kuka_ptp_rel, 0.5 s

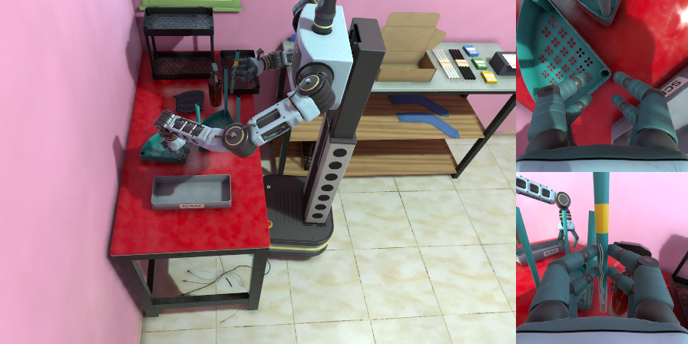R joints -51 15 14 120 135 -45 -37, 342 -220 213, 81 58 5, 57 -81 13, 8, tips 18 -11 130, 19 13 130, -19 13 130, -19 -11 130. L joints 56 23 -69 57 74 -75 -16, 548 136 83, -5 -24 -97, -72 68 -12, 29, tips 19 23 131, 19 -23 131, -19 -23 131, -19 23 131. Torso joints 761. Base. Camera 269 1124 1266, -3 -61 -79, -100 -3 6

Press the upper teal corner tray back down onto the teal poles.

R: GRIP(0.0)
L: PTP_REL {A1 -0.61, A2 -1.64, A3 -0.32, A4 -2.53, A5 -0.77, A6 1.03, A7 -1.34}
L: GRIP(29.7)
